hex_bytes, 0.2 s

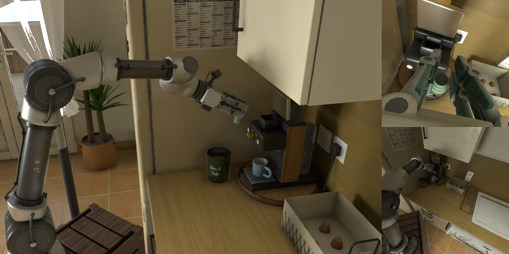R 160 459 1070, 86 48 16, 19 -1 -98, 25. Camera 817, 0 44 90, 100 1 0

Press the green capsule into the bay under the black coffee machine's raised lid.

95A8C29CF8087FB819D05
